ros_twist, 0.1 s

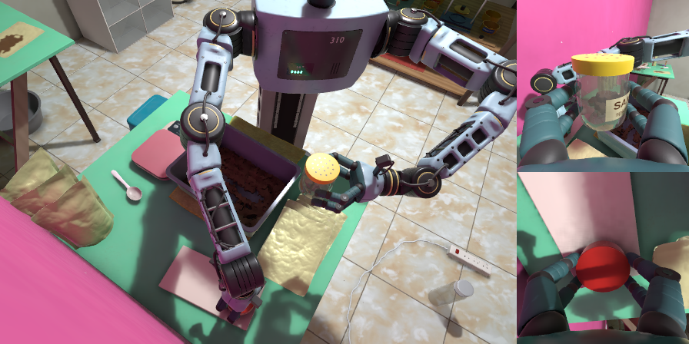R 625 -228 33, 0 0 -100, -70 72 0, 59, tips 19 -37 131, 19 38 131, -19 36 131, -19 -36 131. L 456 -58 288, -8 -100 0, -100 8 0, 56, tips 18 36 131, 19 -37 131, -19 -38 131, -19 37 131. Base. Camera 772 -241 828, -54 10 -84, 10 99 5

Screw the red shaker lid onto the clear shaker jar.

right_twist: {linear: {x: 0.001, y: 0.003, z: 0.016}, angular: {x: 0.00, y: 0.00, z: 0.00}}
right_gripper: {position: 0.043}
right_thumb: {thumb_x: -0.001, thumb_y: -0.014, thumb_z: 0.006}
right_index: {index_x: 0.000, index_y: 0.011, index_z: 0.010}
right_middle: {middle_x: 0.000, middle_y: 0.010, middle_z: 0.010}
right_ring: {ring_x: 0.000, ring_y: -0.012, ring_z: 0.008}
left_twist: {linear: {x: 0.000, y: 0.000, z: 0.000}, angular: {x: 0.00, y: 0.00, z: 0.00}}
left_gripper: {position: 0.042}
left_thumb: {thumb_x: 0.000, thumb_y: 0.000, thumb_z: 0.000}
left_index: {index_x: 0.000, index_y: 0.000, index_z: 0.000}
left_middle: {middle_x: 0.000, middle_y: 0.000, middle_z: 0.000}
left_ring: {ring_x: 0.000, ring_y: 0.000, ring_z: 0.000}
cmd_vel: {linear: {x: 0.000, y: 0.000}, angular: {z: 0.00}}
